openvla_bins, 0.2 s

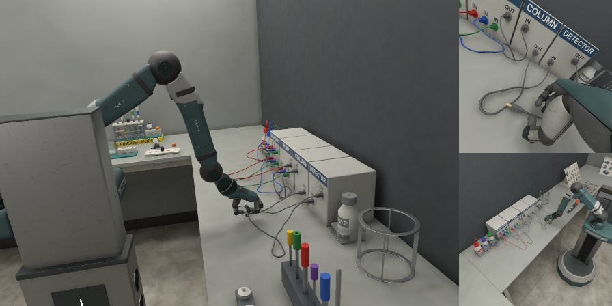R 68 226 1157, 8 88 46, 100 -9 0, 14, tips 17 27 107, 17 68 108, 6 43 74. Base. Camera 588, -8 -95 -30

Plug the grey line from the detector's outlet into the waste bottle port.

128 128 128 127 128 128 39 128 128 128 128 128 128 128 128 128 128 128 128
